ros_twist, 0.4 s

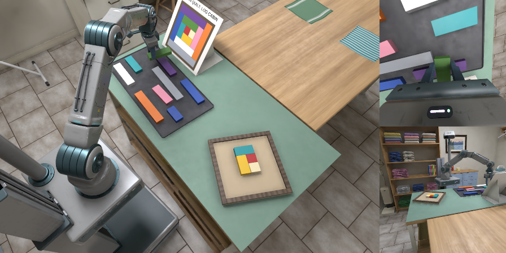R 628 327 90, 1 2 -100, 35 94 2, 39. Base. Camera 64 -461 973, 38 35 -86, 69 -73 1

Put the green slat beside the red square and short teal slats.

twist: {linear: {x: -0.008, y: -0.234, z: 0.020}, angular: {x: -0.01, y: 0.01, z: -0.68}}
gripper: {position: 0.035}
cmd_vel: {linear: {x: 0.000, y: 0.000}, angular: {z: 0.000}}
